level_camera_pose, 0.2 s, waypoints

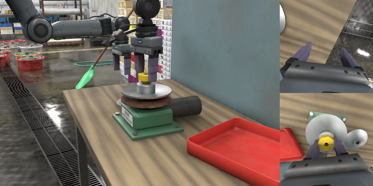R 18 217 872, 0 100 0, -66 0 75, 47. L -86 299 1321, 0 100 0, -52 0 85, 94. Camera 380, 0 30 95, 100 0 0
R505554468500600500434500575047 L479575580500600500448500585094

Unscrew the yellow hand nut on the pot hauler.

R505554468500600500420500560037
